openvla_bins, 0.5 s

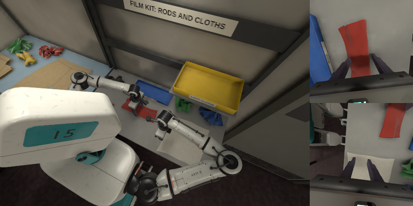R 49 199 876, 1 50 87, 44 -78 44, 46. L -121 53 1051, 1 49 87, -44 78 -44, 82. Base. Camera 973, -1 -49 -87

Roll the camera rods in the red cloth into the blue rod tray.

128 128 128 128 128 128 92 128 134 140 128 128 128 164 128 128 128
